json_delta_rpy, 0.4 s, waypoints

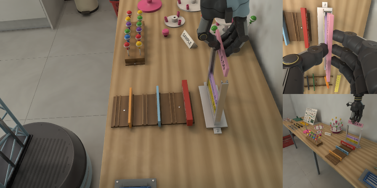R 938 37 274, 8 7 -99, 99 8 9, 1, tips 0 -13 175, 30 11 178, 0 11 178, -30 11 178. Camera 822 -573 762, -14 64 -75, 99 10 -10

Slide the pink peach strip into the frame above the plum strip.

{"arm": {"position": {"x": -1.1, "y": 1.2, "z": -76.7}, "rotation": {"roll": -2.8, "pitch": -1.9, "yaw": 0.1}, "grip": 0.00, "thumb": {"thumb_x": 0.0, "thumb_y": 39.5, "thumb_z": -25.8}, "index": {"index_x": 0.0, "index_y": -20.8, "index_z": -10.3}, "middle": {"middle_x": 0.0, "middle_y": -22.2, "middle_z": -10.6}, "ring": {"ring_x": 0.0, "ring_y": -21.5, "ring_z": -10.4}}}
